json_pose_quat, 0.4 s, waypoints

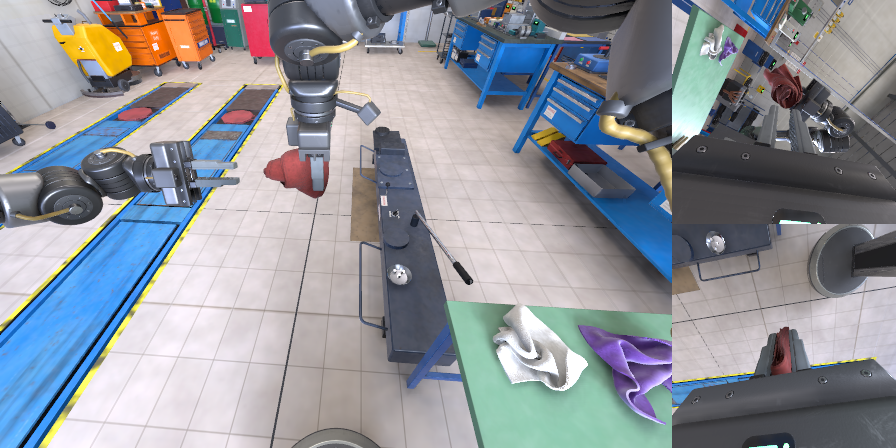R 530 33 1226, 0 0 -100, -100 0 0, 15. L 529 194 1241, 1 -100 0, 37 0 93, 17. Base. Head 0 45. Camera 131 1 1508, 71 0 -71, 0 -100 0
{"right": {"position": [0.530, 0.033, 1.226], "rotation": [0.001, -0.707, 0.707, 0.002], "gripper": 0.015}, "left": {"position": [0.529, 0.194, 1.241], "rotation": [0.694, 0.694, 0.136, -0.132], "gripper": 0.017}, "base": [0.000, 0.000, 0.000], "head": [0.000, 0.785]}

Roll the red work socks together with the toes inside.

{"right": {"position": [0.531, 0.033, 1.226], "rotation": [0.001, -0.708, 0.707, 0.002], "gripper": 0.013}, "left": {"position": [0.530, 0.194, 1.241]}, "base": [0.001, 0.000, -0.020]}
